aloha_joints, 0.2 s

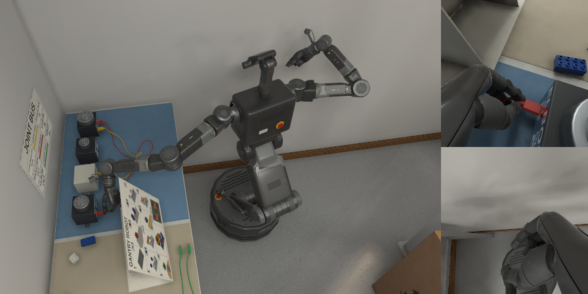R joints 92 118 -44 135 -42 84 -95, 196 -283 316, -3 84 -55, 73 -36 -58, 18, tips 15 24 125, 15 70 125, 7 44 74, -10 41 66, -21 39 59. L joints 113 111 -113 46 -131 86 -24, -65 900 36, -4 57 -82, 91 35 20, 0, tips 15 -52 120, 26 -61 128, 4 -46 121, -10 -43 56, -22 -42 51. Torso joints 280. Base. Camera -1044 825 1652, 53 -30 -79, -45 -89 3
[1.965, 1.943, -1.977, 0.807, -2.289, 1.496, -0.411, 0.00, 0.015, -0.052, 0.120, 0.026, -0.061, 0.128, 0.004, -0.046, 0.121, -0.010, -0.043, 0.056, -0.022, -0.042, 0.051, 1.613, 2.057, -0.771, 2.356, -0.728, 1.469, -1.651, 0.19, 0.015, 0.024, 0.125, 0.015, 0.070, 0.125, 0.007, 0.044, 0.074, -0.010, 0.041, 0.066, -0.021, 0.039, 0.059, 0.280, 0.000, 0.000, 0.000]

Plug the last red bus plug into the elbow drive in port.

[1.960, 1.947, -1.969, 0.812, -2.291, 1.500, -0.413, 0.00, 0.020, -0.074, 0.106, 0.018, -0.033, 0.116, 0.005, -0.038, 0.116, -0.010, -0.043, 0.056, -0.021, -0.041, 0.052, 1.615, 2.060, -0.775, 2.355, -0.727, 1.470, -1.656, 0.19, 0.015, 0.024, 0.125, 0.015, 0.070, 0.125, 0.007, 0.044, 0.074, -0.010, 0.041, 0.066, -0.021, 0.039, 0.059, 0.280, 0.000, 0.000, 0.000]
